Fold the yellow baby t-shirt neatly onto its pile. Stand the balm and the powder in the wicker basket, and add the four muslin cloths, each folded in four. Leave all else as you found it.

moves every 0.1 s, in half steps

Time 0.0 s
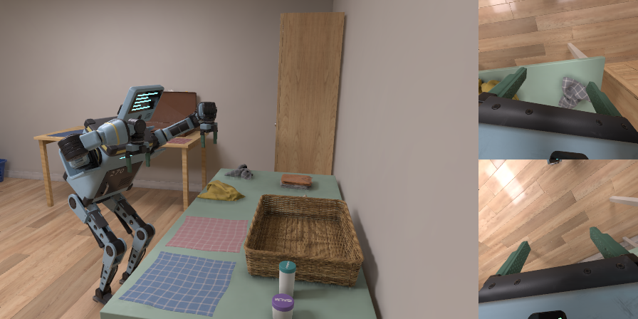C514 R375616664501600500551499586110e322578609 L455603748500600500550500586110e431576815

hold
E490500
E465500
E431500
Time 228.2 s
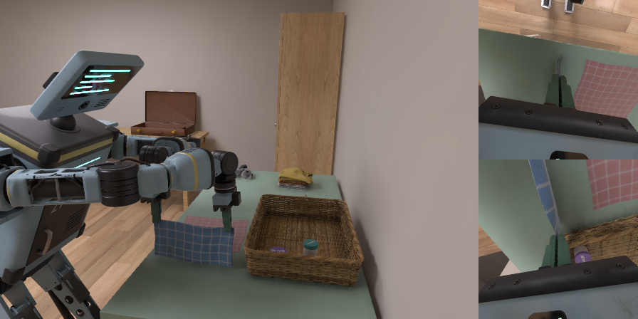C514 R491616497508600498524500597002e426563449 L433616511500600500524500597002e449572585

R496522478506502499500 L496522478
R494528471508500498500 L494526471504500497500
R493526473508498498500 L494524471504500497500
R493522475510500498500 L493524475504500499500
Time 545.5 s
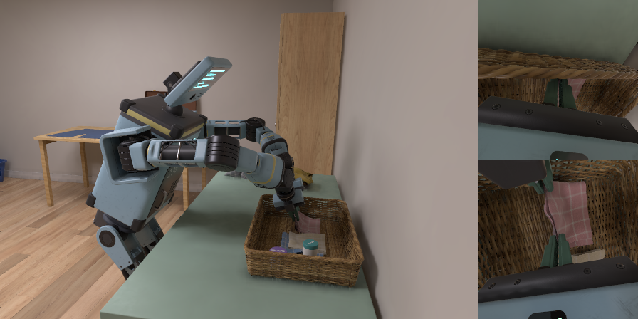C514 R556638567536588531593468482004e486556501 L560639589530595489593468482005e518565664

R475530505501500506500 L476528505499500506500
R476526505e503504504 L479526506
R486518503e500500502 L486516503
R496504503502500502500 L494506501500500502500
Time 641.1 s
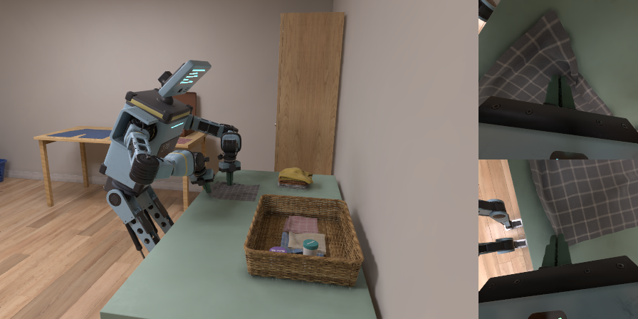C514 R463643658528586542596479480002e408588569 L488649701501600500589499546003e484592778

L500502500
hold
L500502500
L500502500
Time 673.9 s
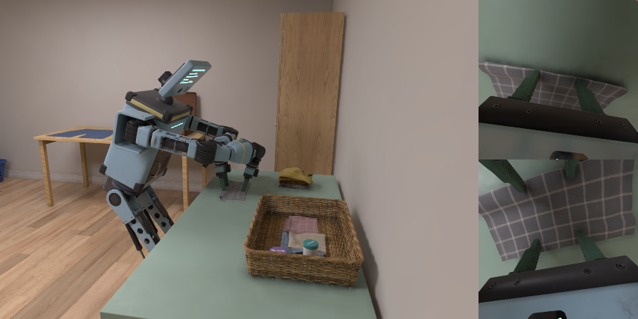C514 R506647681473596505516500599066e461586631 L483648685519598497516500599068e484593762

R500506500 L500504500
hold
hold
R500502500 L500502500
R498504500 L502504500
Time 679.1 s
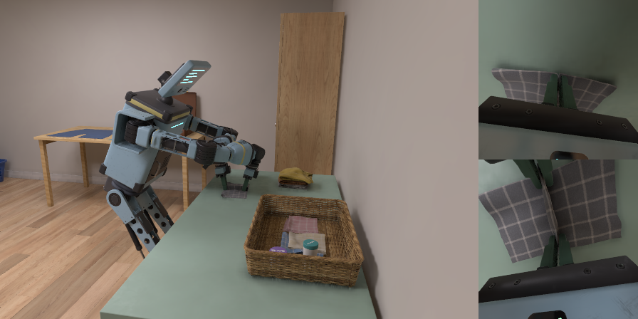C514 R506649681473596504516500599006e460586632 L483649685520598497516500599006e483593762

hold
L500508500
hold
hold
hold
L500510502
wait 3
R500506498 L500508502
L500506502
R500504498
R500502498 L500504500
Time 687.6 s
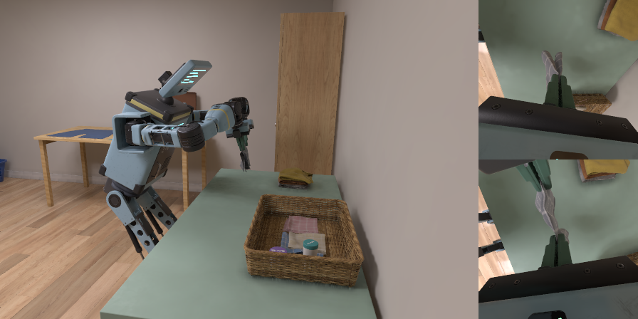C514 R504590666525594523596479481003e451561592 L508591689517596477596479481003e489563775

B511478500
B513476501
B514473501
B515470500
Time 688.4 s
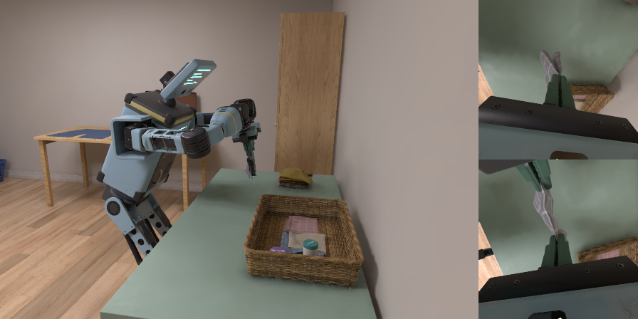C514 R513590639525594523596479481003e459561565 L517591662517596477596479481003e496563748

B519462500
B520461500
B520461500
B521460501
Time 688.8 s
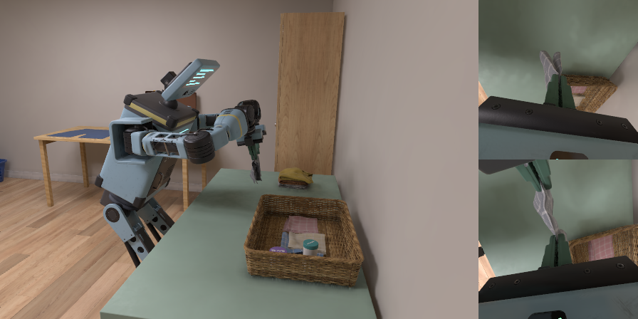C514 R518590621525594523596479481003e464561547 L522591644517596477596479481003e502562730

B521460501
B520461500
B519462500
B519463500
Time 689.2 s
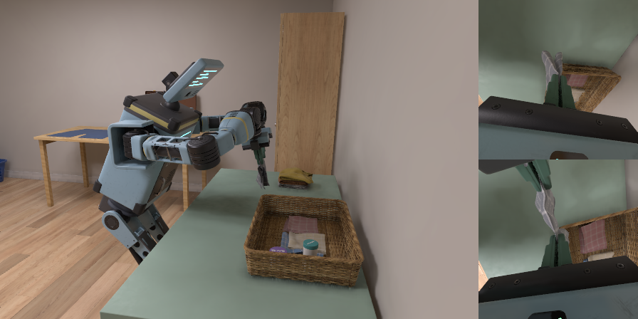C514 R523590603525594523596479481003e469562529 L527591626517596477596479481003e507563712

B519464501
B518465500
B517467500
B516469500
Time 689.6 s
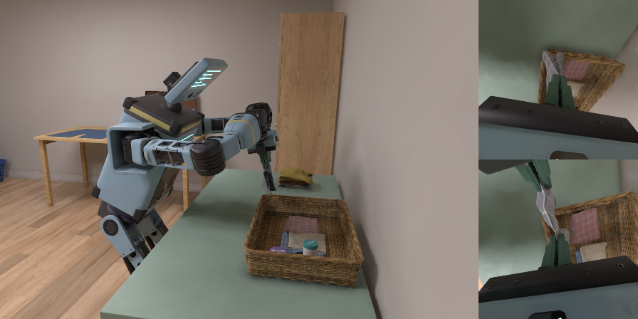C514 R528590587525594523596479481003e474562513 L532591610517596477596479481003e512563696

B514472501
B513475501
B512477500
B510480500
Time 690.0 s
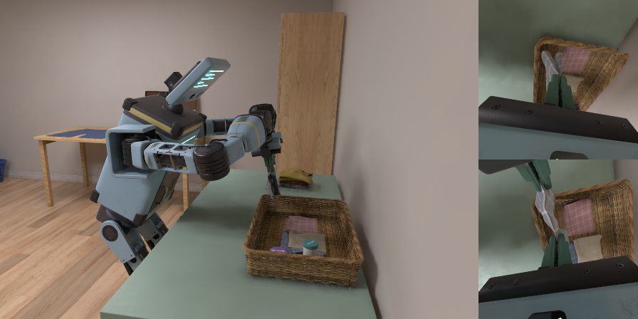C514 R531590576525594523596479481003e478561501 L535591598517596477596479481003e515562684

B508483500
B507486500
B506490500
B504494500
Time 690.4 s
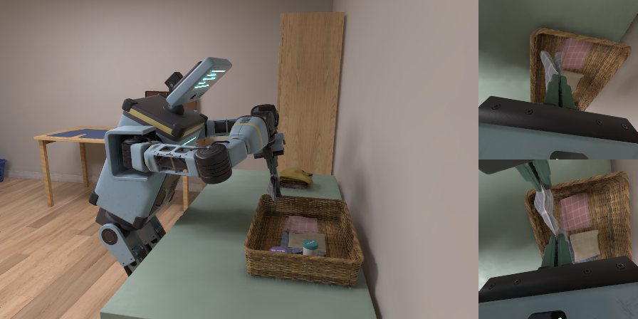C514 R533590570525594523596479481003e480562494 L537591592517596477596479481003e517562677

B502497500
hold
hold
hold
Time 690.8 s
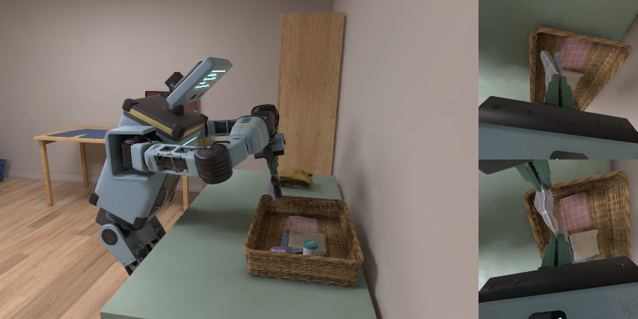C514 R533590570525594523596479481003e480562494 L537591592517596477596479481003e517562677

hold
hold
hold
hold
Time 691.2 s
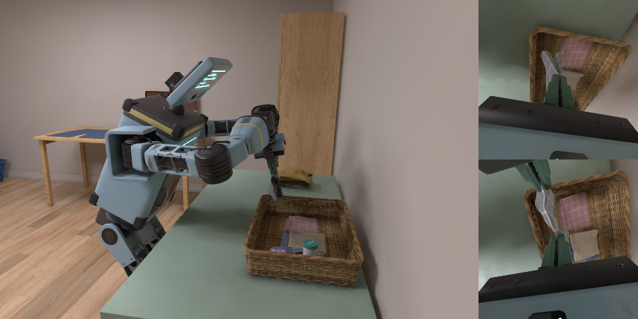C514 R533590569525594523596479481003e480561494 L537591592517596477596479481003e517563677

hold
hold
R525500493500500498500 L525500493500500498500
R550502484499500496500 L552502484499500496500
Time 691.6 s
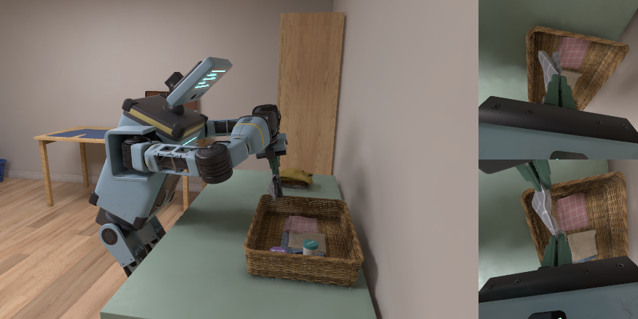C514 R537590569526594523596478481003e481561494 L541591591518596477596478482003e517563676

R562504482499502496500 L563504480499500496500
R564504482499502494500 L564506482499500494500
R562504484499500494500 L564506484
R560506484499500494500 L562506484499500494500
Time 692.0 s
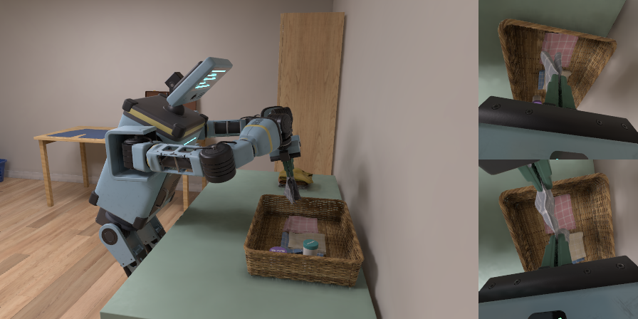C514 R550591565528593522595476481003e483562497 L554592588520595477595476482003e518563670

R562508484499500494500 L564508484499502494500
R564510484499502494500 L566510483499502494500
R568514485501500494500 L568516485499500494500
R572520484500500492500 L572522484498498492500e499498464
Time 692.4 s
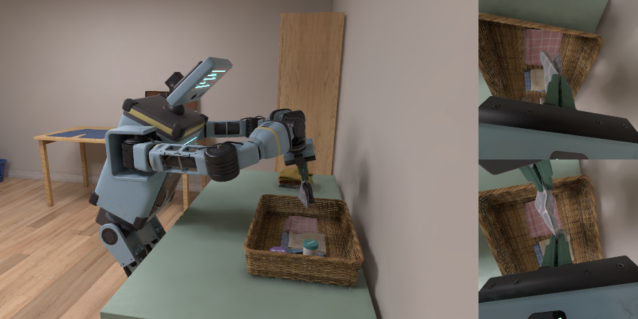C514 R564594561532592522594472481003e486563503 L569595584523594476594472481003e518563662

R579530485500500490500 L578532483498498490500
R581538485498500492500 L580536483500500490500
R577542485498500492500 L576542483500500492500
R571544486500500490500 L570544484498500492500
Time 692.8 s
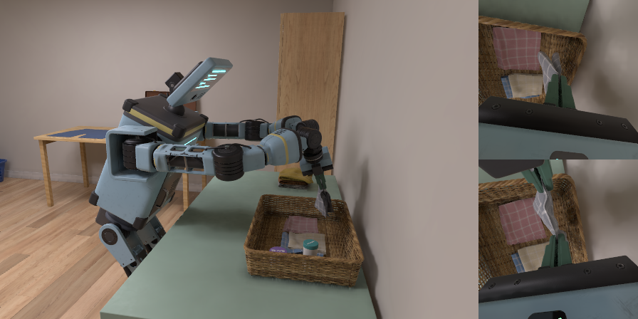C514 R581602558537590522593467482003e490565513 L585603581528593476593467481003e517565651

R557544489500500490500 L557544489498500490500
R543540492500500492500 L543540492500498490500
R527534495498500492500 L527534495500498492500
R518530497499500494500 L517530495501500494500
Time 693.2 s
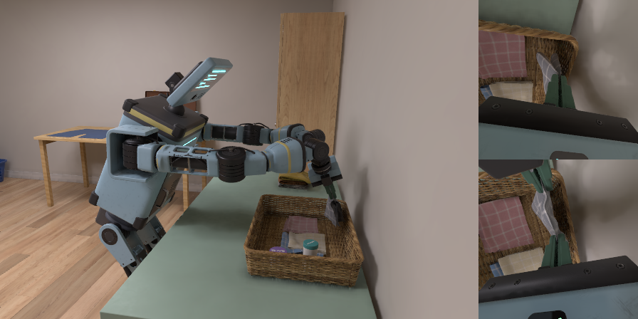C514 R589611557542588522591462482003e493569520 L593612580534591476591462482003e515568641

R512528498501500494500 L511526496503500493500
R510526498 L509526496503498495500
R508526498501500496500 L507526497501498496500
R504528499501500496500 L504526499501498496500
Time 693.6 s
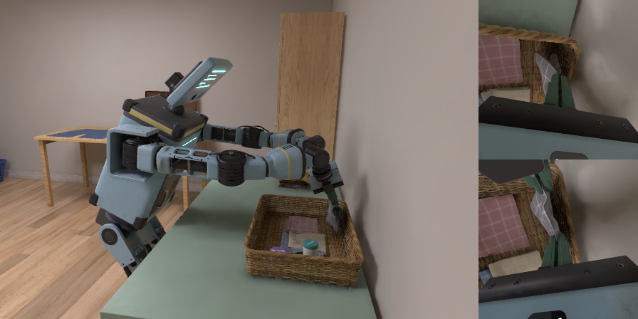C514 R591617556544587522589459482003e492572521 L595617579537590478589459482003e514570639

R500528500501500496500 L502528500
R498528500502498498500 L498530500502500498500
R494528501 L492528502
R490524502502500500500 L490522502502498500500
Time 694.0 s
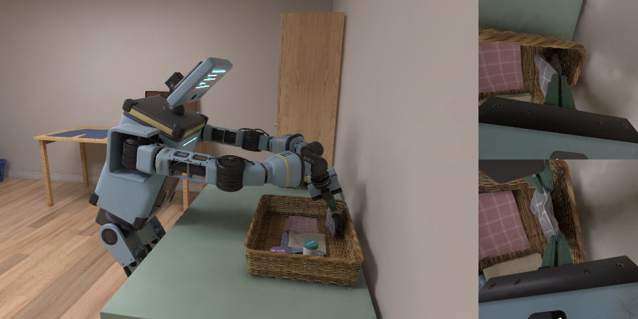C514 R590623556546586524589458482003e492576519 L594623579539590479589458482003e515574640

R486516503502500500500 L486516503502498502500
R484512503502498502500 L484512503
R480508504504498501500 L481508506502500502500e506498523
R475506507 L477506506504500501500
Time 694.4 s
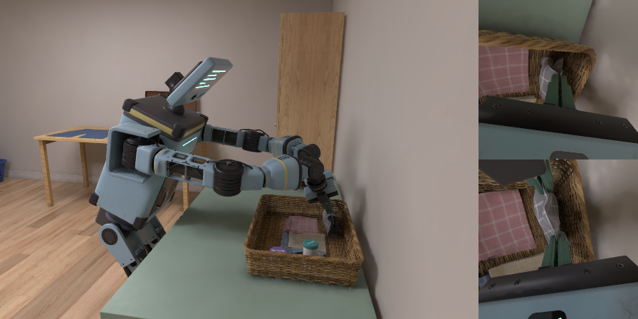C514 R586625557545585526589458482003e490579515 L591626580538591481589459482003e515575644

R471506506503500504500 L471504506502500502500
R467506506 L465506507503500504500
R463504507503498504500 L463504509503498504500
R463502507 L463502507
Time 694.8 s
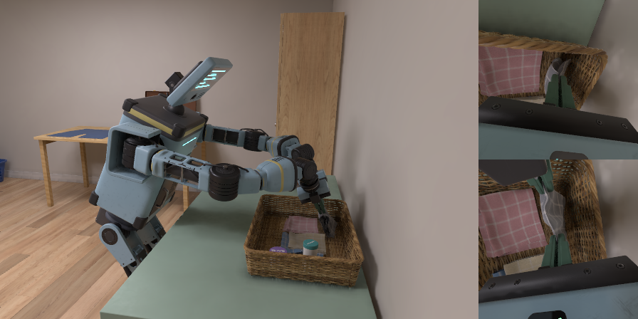C514 R579626559543586527590461482003e487580508 L583626581537591483590460483003e517576651

R476502505 L476502505502500502500
L492500502
R500500500
R500500500
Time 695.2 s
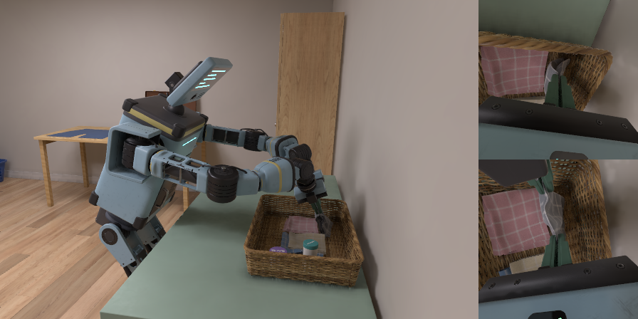C514 R577626559543586528590461482003e486581505 L581627582536592484590461482003e517576653

hold
hold
hold
R488502502502500500500 L488502502
R476504505502500502500 L476506505
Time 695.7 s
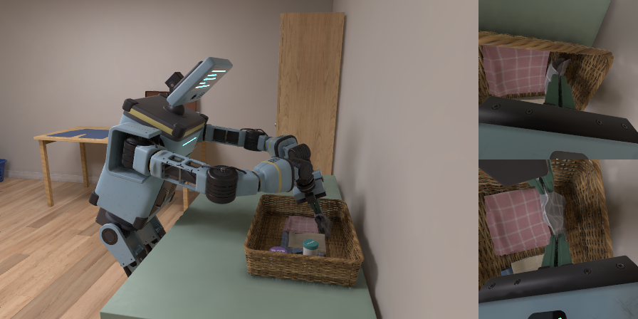C514 R575626559543586528590461482003e485581504 L580627582536592484590461482003e517576654

R471508506502500502500 L471508508502500502500
R473508507502498502500 L473508505
R475510507502498502500 L474510505
R475510507502500502500 L474510505500500502500
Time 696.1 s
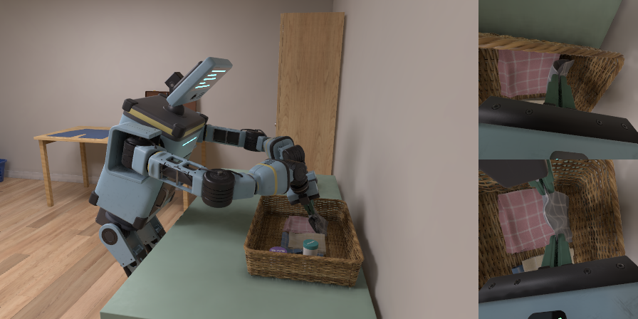C514 R570628561542586530591462482003e483583500 L574629583536592485591462482003e517578658

R474512505502500502500 L475510507502500502500
R474512505 L475512507502498502500
R476514505501500504500 L474514505503500504500
R476516505 L476516505503500504500
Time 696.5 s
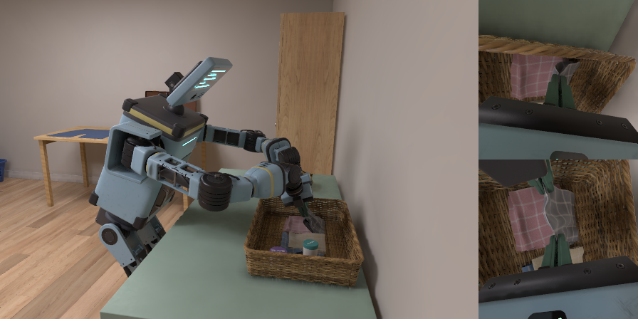C514 R564631562540586531591464481003e481584498 L569631584534593487591464482003e517579661

R476516505501500504500 L478518504503500504500
R478516504 L478518504
R486510503500500502500 L486510503500500502500
hold
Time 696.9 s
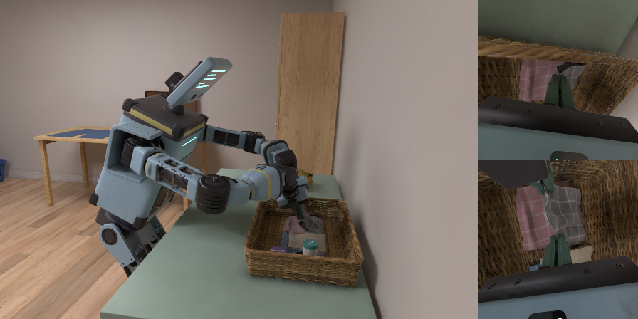C514 R561633562539587531592466481003e479586496 L565634585533594488592465482003e517581662

L500500500
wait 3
R500500502
hold
hold
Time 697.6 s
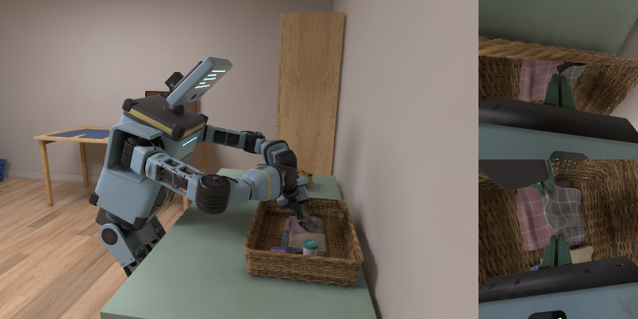C514 R561633563539587531592466481003e479586496 L565634585533594488592465482003e517581662

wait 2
R494508501500500502500 L494508501500500502500
R486518503501500504500 L486516503501500504500e500500502
R484522501501500504500 L482522503503500506500
R484520501501500504500 L484518503
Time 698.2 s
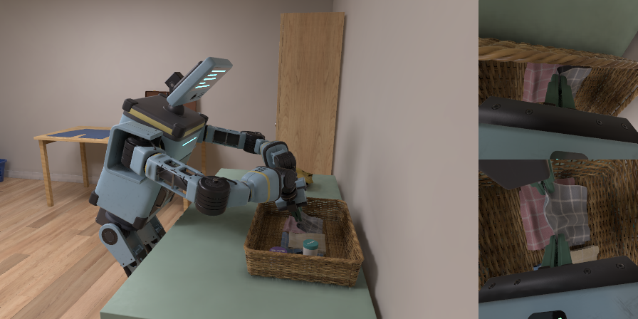C514 R558636563537588531593468481003e479587496 L563637586531595488593468482003e517581662

R484520503501500506500 L484520503501500504500
R484520503 L486520503501500504500
R490512502498500502500 L490514502501500504500
hold
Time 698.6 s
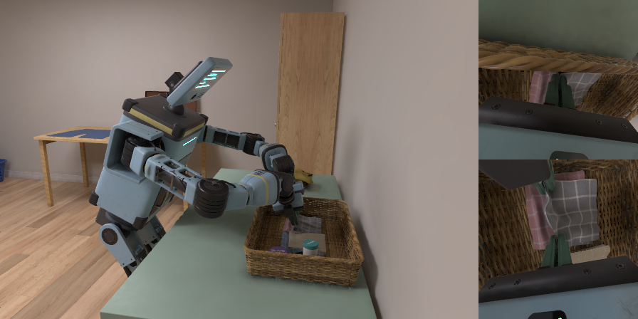C514 R555640563534589531594470481003e478589495 L560641586528595489594470481003e517584663

hold
hold
R500500502502500502510 L500500500500500502510
R500500502503500506523 L498498502501500504523
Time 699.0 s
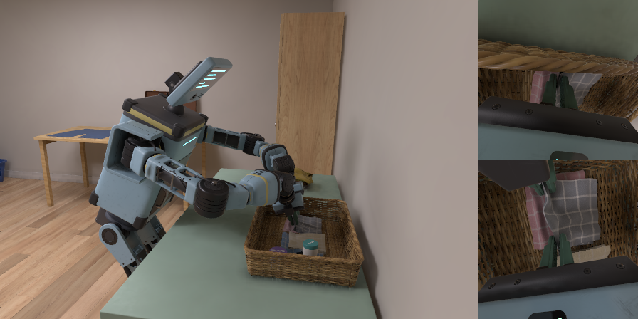C514 R555640563533589532594472481014e478589495 L560641586527596489594472481016e516583663

R498500500 L498498500501500504500
R496498501501498504500 L498498500501500506500
R490498502502500508500 L490498502502500508500
R485496505502500510500 L482498503502500510500
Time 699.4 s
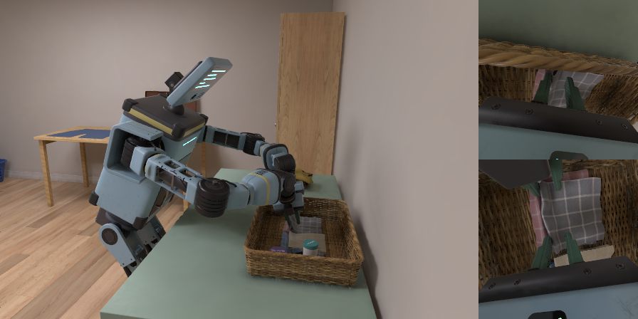C514 R554640564529590533595477481026e478589496 L558640586522597490595476481026e517583662

R476496505502500512500 L475498507502500510500
R471496506502500512500 L471496506502500510500
R469494506502500510500 L469492506502500512500
R471488506502500510500 L473488507502500512500
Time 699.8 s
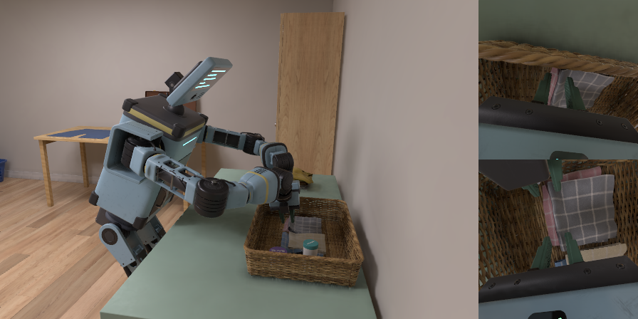C514 R548638565522591534597484481026e478588495 L552639588514599492597484481026e517583663

R478472502499500506500 L479472506
R486454503496500503500 L486452503498500502500
R488432502496500503500 L488432502496500501500
R486420503496500501500e509452494 L486422503494502501500e505460517
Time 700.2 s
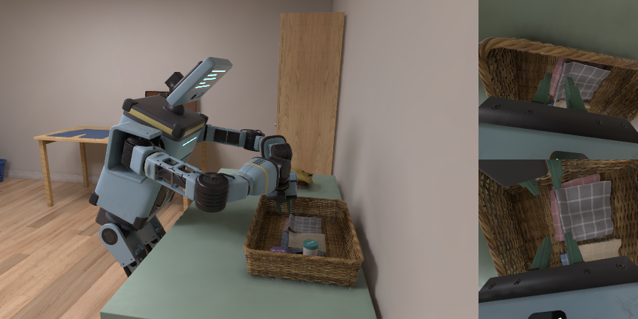C514 R545627566519593533597486481026e478584494 L549628588512599490597486481026e517580666

R480416504493502497500 L478418504493502497500
R473420505493502495500 L471420508493502495500
R463418509495500493500 L461420510493500493500
R457424508495500493500 L459422508493500493500
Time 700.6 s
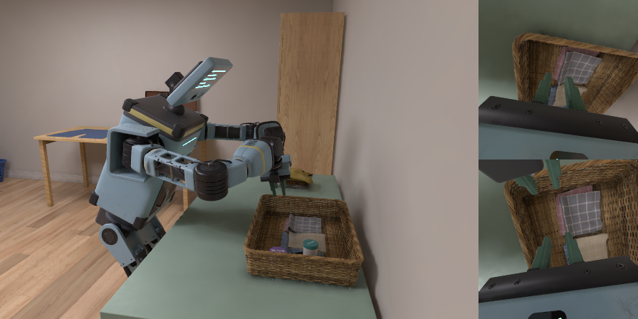C514 R538609567524593528596481481026e479574491 L542610590517597484596480481026e518572671

R471452506495500495500 L473452505
L490484502
hold
L502500500498500500500
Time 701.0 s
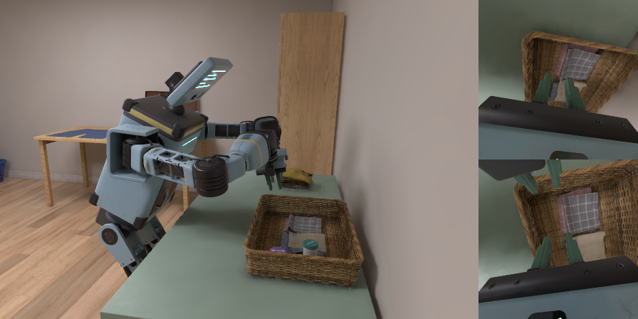C514 R535605567525593527596479481026e478570490 L540606590517597483596479481026e518569673

R500500500
hold
R504504499500500500494 L504504497500500500494
R527524491502500502500 L527524491502500502500
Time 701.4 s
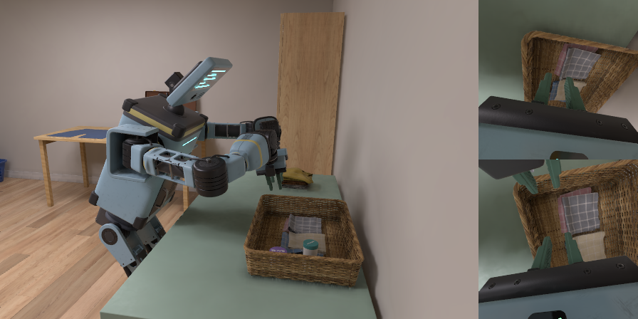C514 R536606567525593527596479481020e478570490 L540607590517597482596479481020e518570674

R550546484505500503489 L552544482505500503489
R557556481505500505500 L559554478505500503500
R552554484505500503495 L553554482503500504495
R540552486503500504500 L542552488503500504500
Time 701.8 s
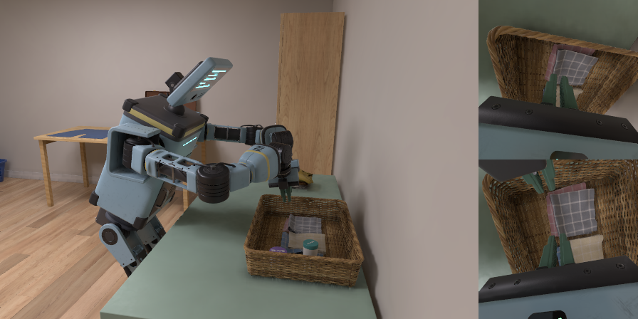C514 R548618563522593530597483481008e480576493 L552618586514598485597483481008e518574666

R531550492503500504500 L533550490505500503500e499512472
R525550493502500502500 L523550494
R517550495502500502500 L517550495502500502500
R514548497500500502500 L512550498
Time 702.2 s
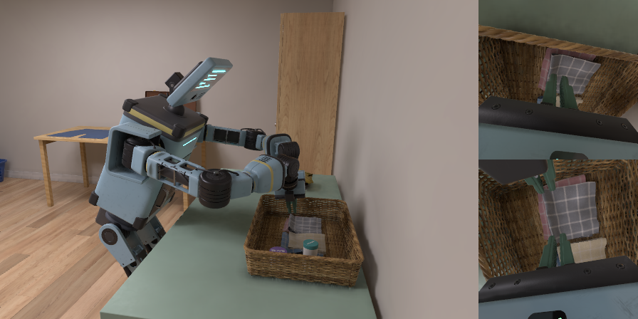C514 R552628562520593532597486481008e481582496 L557629585512599488597486480008e518577661

R510546500500500502503 L512548498500500502503
R508542498500500502503 L508544498502500502503
R504538499501500504496 L504540497503500504496
R500534500 L500534500
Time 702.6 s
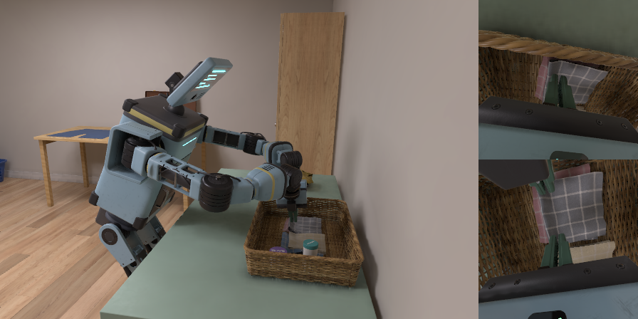C514 R554637562517593532597488481004e481586499 L558638584510599489597488480004e517582658

R496530501500500502500 L496530503500498502500
R492526502500500502500 L493526503500498502500
R490524502501500504500 L490524502501500504500
R488520502 L488520500
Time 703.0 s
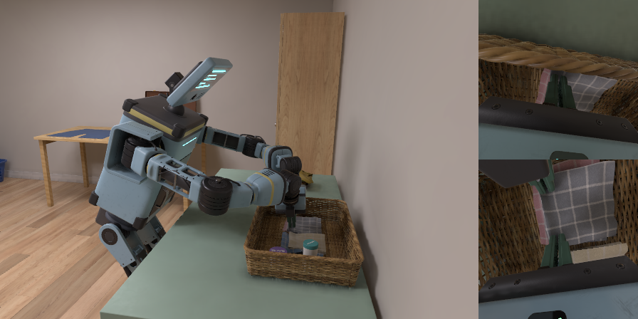C514 R552643562515593532598491481004e481589499 L557643585508599490598490480004e516585658

R486516503500500502500 L486516501500500502500
R490508502500500502500 L488508502500500502500
R496502501
hold
R500500500
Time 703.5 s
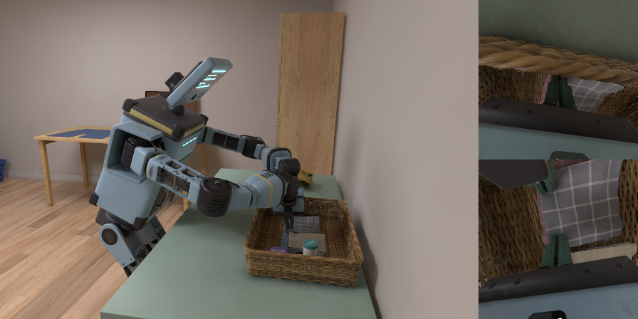C514 R550644563514593532598492481004e480590499 L555645585507599490598491480004e516587659

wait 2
R500502500 L502502500
hold
R500502500 L500504500
R500502502 L500504500
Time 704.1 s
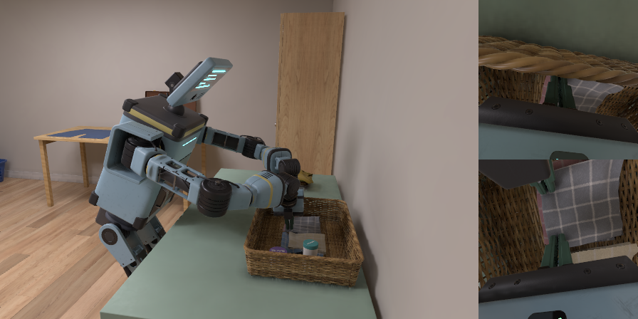C514 R550645563514593532598492481004e480590499 L555645585507599490598491480004e516587658

R500504502 L500504500
L500504500
R502502500
R502502500
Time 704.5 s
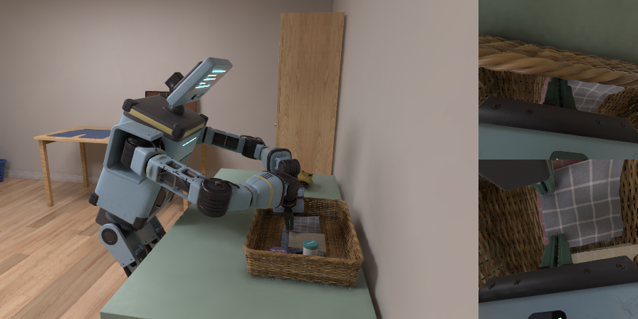C514 R551645563514594532598492481004e480590499 L555646585507599490598491480004e516587658

R500502502
R500502502
R500504502
L500504500
